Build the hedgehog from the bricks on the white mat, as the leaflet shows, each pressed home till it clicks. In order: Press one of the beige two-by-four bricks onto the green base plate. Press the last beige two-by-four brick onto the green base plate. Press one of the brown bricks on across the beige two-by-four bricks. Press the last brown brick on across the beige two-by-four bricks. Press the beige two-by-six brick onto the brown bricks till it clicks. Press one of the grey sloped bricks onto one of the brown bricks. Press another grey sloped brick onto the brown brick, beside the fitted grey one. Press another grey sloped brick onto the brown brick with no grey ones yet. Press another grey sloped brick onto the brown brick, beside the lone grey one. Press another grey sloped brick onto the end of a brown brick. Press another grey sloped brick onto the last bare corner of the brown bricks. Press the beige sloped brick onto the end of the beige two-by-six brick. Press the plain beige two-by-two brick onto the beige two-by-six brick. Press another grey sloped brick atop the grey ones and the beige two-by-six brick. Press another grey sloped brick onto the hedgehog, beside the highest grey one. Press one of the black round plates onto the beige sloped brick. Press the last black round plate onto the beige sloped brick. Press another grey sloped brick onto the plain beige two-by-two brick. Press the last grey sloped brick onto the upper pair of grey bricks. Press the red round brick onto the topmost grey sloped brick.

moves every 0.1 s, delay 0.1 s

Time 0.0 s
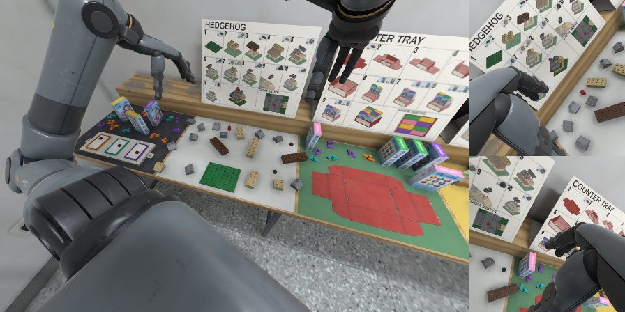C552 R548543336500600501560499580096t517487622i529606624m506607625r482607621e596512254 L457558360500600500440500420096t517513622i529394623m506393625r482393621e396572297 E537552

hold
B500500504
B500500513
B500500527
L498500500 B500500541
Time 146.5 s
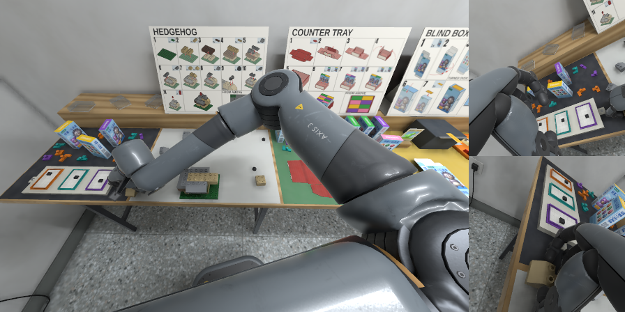C551 R414621314500600500405500531018t517522608i526570609m506543574r487540566e522543321 L387548291500600500525500403022t518480607i526427609m506456575r487460567e390533183 E486551

Rt500502500i499495500
Ri500495500
Rt500500499i500497498
Rt501507497i500492495m500500498r500500498
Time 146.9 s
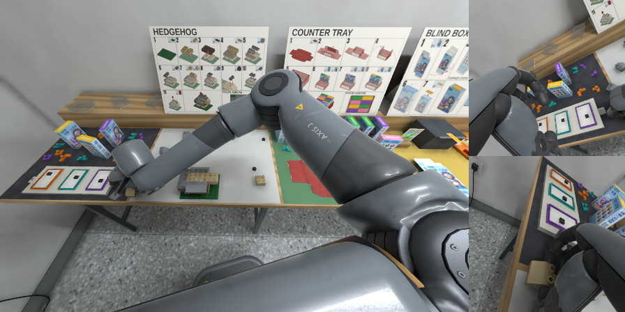C551 R414621314500600500405500531016t517522608i526566610m506543574r487540566e522543321 L387548291500600500525500403022t518480607i526427609m506456575r487460567e390533183 E486551

Rt502514495i499487492m500500497r500500497
Rt502516495i499486493
R500496500t502516495i499484493m500500497r500500497
R500489500m500500497r500500497e499490499
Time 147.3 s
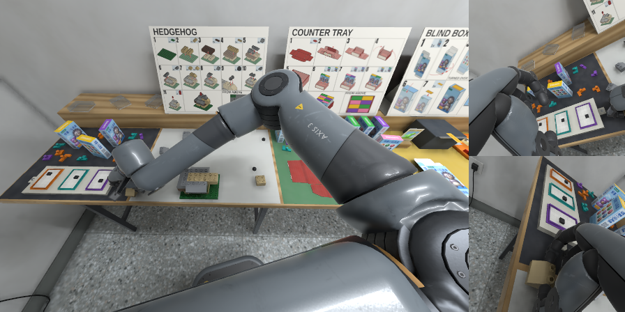C551 R414621314500600500405500531014t517524607i526566609m506544571r487540563e522543321 L387548291500600500525500403022t518480607i526427609m506456575r487460567e390533183 E486551

R501480500i499483492m500500497e501482499
R504472500t502516494m500500497r500500497
R512467500500496500500
R526465502500488500500i499483491m500500497r500501497
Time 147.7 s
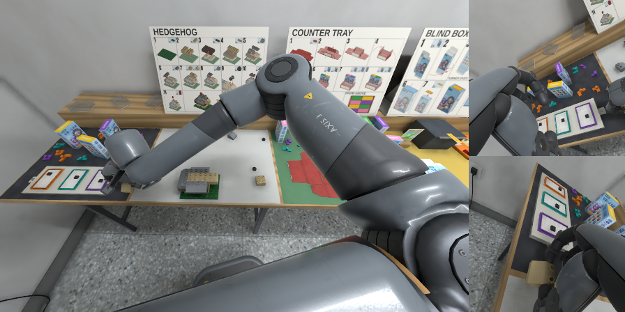C551 R417610314500600500404500529014t516525608i526566610m506544568r487540560e526534322 L387549291501600500525500403022t518480607i526427609m506456575r487460567e391533183 E486551

R537469502500479500500
R544479503499472500500m500500497r500501498
R546488503499468499500
R544492502500466500500e541514507
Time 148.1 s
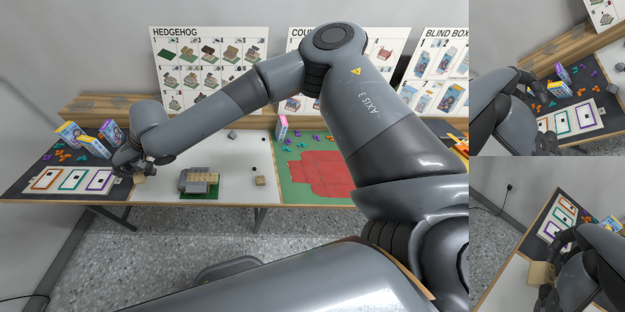C551 R434600315500600500400500491014t516525608i526566610m506544564r487542557e544526324 L387548291500600500525500403022t518480607i526427609m506456575r487460567e390533183 E486551

R543495501500466500500m500501499r500501499e539531508
R546498503499464499500
R548499503499461499500
R549499502499459500500
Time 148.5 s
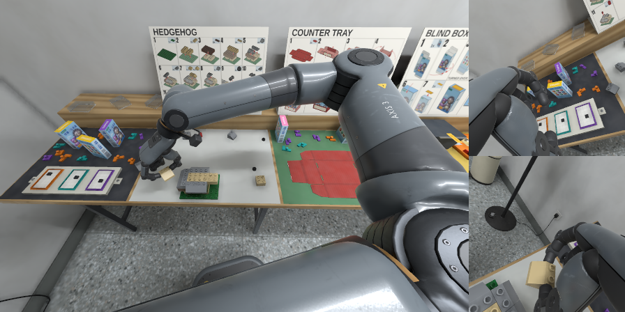C551 R451599316500600501415500447014t516525608i526566610m506545564r486542556e557535326 L387549291500600500525500403022t518480607i526427609m506456575r487460567e390533183 E486551

R549501502499459499500e515515499
R546503502500462499500e509507499
R540504502500466499500
R532505502499474499500
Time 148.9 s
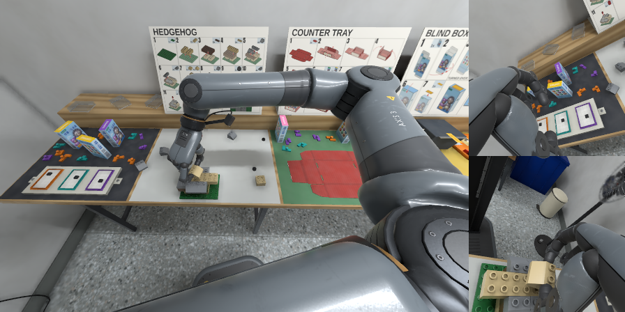C551 R472599317499600501458500409014t516525608i526566610m506545563r486542556e565542326 L387548291500600500525500403022t518480607i526427609m506456575r487460567e390533183 E486551

R524507502499483499500
R515507501500490499500
hold
hold
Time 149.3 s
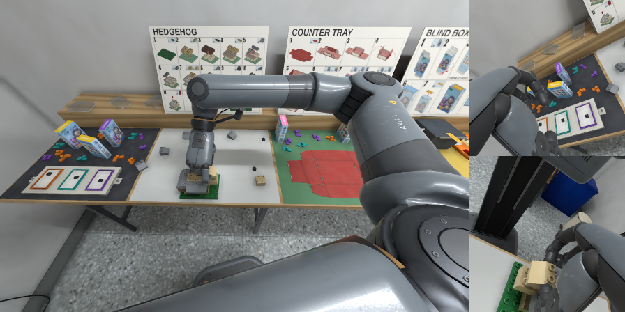C551 R481601318499600500480500402014t516525608i526566610m506545563r486542556e568545325 L387548291500600500525500403022t518480607i526427609m506456575r487460567e390533183 E486551

R500501500499501499500
R500504499499503497500
R500508499499504496500
R500507499
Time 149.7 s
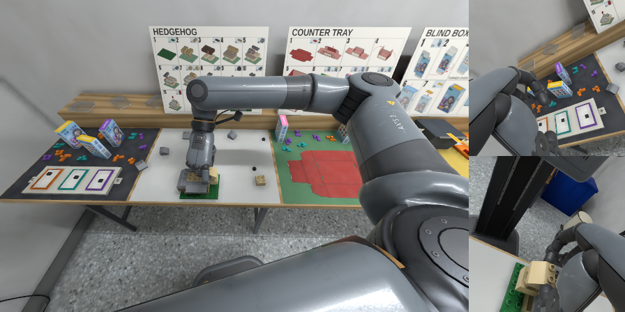C551 R481603317503600499477500403014t516525608i526566610m506545563r486542556e567545326 L387548291500600500525500403022t518480607i526427609m506456575r487460567e390533183 E486551

R500505500
R500504500
R500504500t504515494
hold
